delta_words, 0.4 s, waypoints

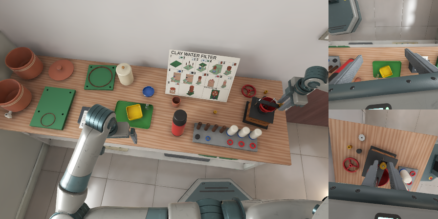R 596 947 437, 1 100 -1, -13 0 -99, 31. L -190 833 221, 0 100 0, -100 0 -1, 128. Base. Camera 1827, 0 92 40, 100 0 0

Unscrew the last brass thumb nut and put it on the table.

R right 0 tipaway 0 close 31 L right 0 B500500500
